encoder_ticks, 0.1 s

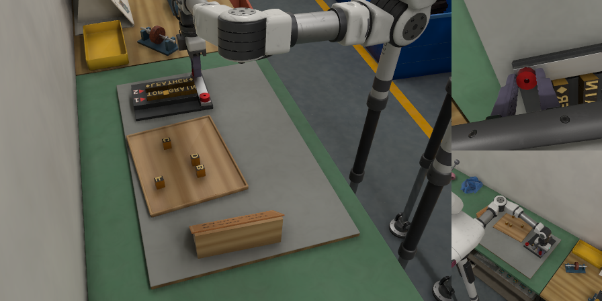R joints -11 96 100 102 85 79 91, 632 -321 51, -1 0 -100, 1 100 0, 26. Torso joints 627. Base. Camera 822 780 772, -17 -71 -68, -96 26 -3
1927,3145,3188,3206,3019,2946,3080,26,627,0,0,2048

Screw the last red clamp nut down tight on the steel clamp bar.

1922,3139,3182,3213,3031,2947,3411,0,627,0,0,2048
